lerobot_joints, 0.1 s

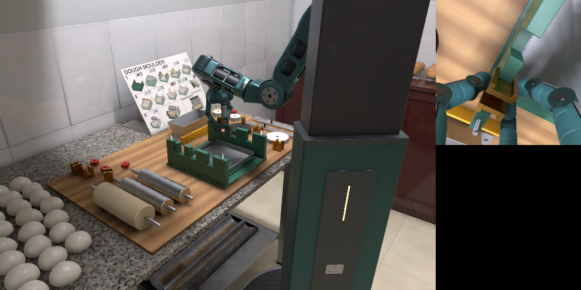R joints -56 19 88 -45 -108 -97, 364 283 120, 3 -4 -100, -75 66 -5, 22, tips 0 -31 155, 12 7 153, -12 7 153. Torso joints 732. Base. Camera -877 320 644, 90 -2 -44, -3 -100 -1
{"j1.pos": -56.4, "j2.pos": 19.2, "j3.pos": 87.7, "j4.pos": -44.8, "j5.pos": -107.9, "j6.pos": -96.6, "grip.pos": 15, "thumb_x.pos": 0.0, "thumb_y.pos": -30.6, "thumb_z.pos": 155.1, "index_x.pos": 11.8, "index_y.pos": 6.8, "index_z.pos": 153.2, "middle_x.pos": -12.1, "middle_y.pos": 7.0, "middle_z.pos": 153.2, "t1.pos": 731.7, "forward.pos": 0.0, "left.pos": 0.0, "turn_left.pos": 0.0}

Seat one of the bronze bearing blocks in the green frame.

{"j1.pos": -56.4, "j2.pos": 19.1, "j3.pos": 86.8, "j4.pos": -44.6, "j5.pos": -107.1, "j6.pos": -95.8, "grip.pos": 5, "thumb_x.pos": 0.0, "thumb_y.pos": -3.5, "thumb_z.pos": 143.6, "index_x.pos": 5.1, "index_y.pos": 3.0, "index_z.pos": 149.8, "middle_x.pos": -4.2, "middle_y.pos": 3.0, "middle_z.pos": 149.1, "t1.pos": 731.8, "forward.pos": 0.0, "left.pos": 0.0, "turn_left.pos": 0.0}
